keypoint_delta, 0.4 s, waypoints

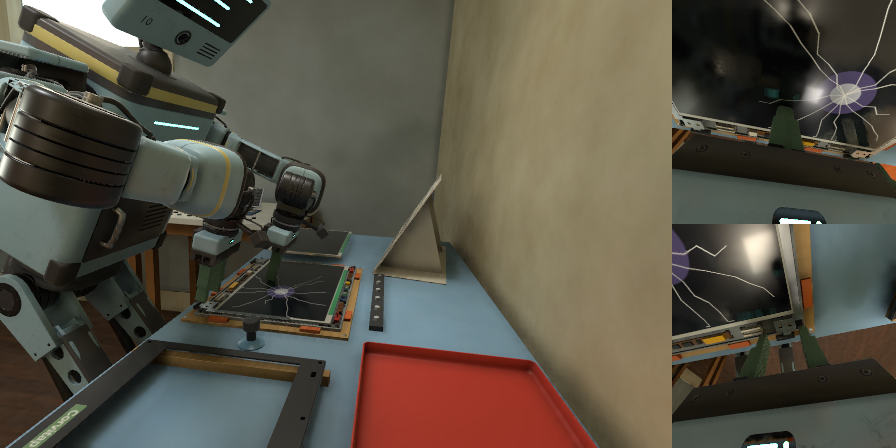R -231 270 659, -21 98 2, -13 0 -99, 42. L -137 287 812, -25 97 4, -14 0 -99, 0. Base. Camera 311, 1 19 98, 100 -5 0

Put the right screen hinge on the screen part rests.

R485511501498500501498501501 L500514500499500496501500505 B500500500
